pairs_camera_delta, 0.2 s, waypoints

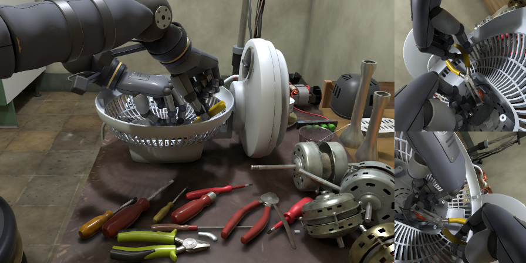R 15 -32 700, 40 87 27, 22 -38 90, 0, tips 15 37 124, 16 57 126, 6 45 63, -10 43 56, -22 42 51. L -56 -10 785, 38 81 44, -93 30 23, 0, tips 14 -39 122, 23 -49 124, 6 -58 125, -10 -41 60, -22 -40 55. Camera 396, 2 -89 -45

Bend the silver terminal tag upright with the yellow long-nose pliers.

R: position x=+2 y=+0 z=+4 rotation rx=+0.2 ry=-2.0 rz=-0.5 grip=+1 thumb thumb_x=+4 thumb_y=+20 thumb_z=-8 index index_x=+4 index_y=-20 index_z=-8 middle middle_x=+0 middle_y=+0 middle_z=+0 ring ring_x=+0 ring_y=-1 ring_z=+0 little little_x=+1 little_y=-2 little_z=+1 | L: position x=-2 y=+13 z=+8 rotation rx=+0.0 ry=-0.7 rz=+1.1 thumb thumb_x=+2 thumb_y=+1 thumb_z=+1 index index_x=+0 index_y=+1 index_z=+0 middle middle_x=+0 middle_y=+6 middle_z=-2 ring ring_x=+0 ring_y=+0 ring_z=+0 little little_x=+0 little_y=+0 little_z=+0
